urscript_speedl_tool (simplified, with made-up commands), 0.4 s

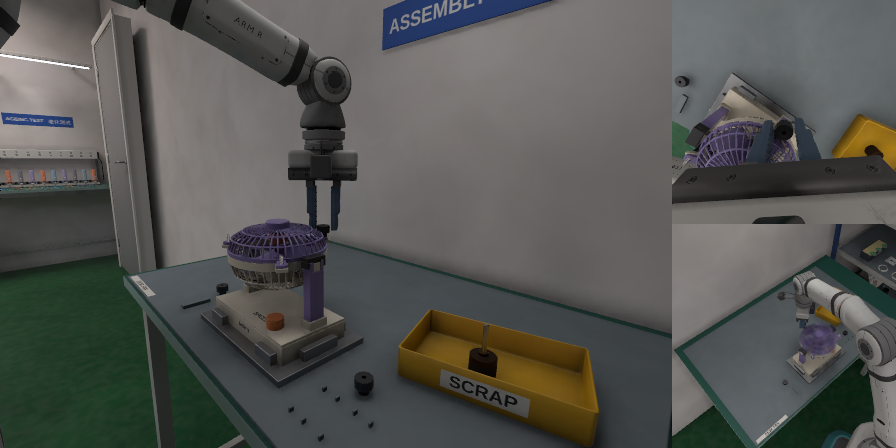R -20 108 558, 0 100 -1, 100 0 -8, 26. Base. Camera 275, 0 19 98, 100 -1 0

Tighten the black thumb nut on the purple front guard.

speedl(in_tool([-0.002, 0.010, 0.001, 0.02, 0.00, 1.99]), a=5)
rq_move(233)
set_base([0.000, 0.000, 0.000])
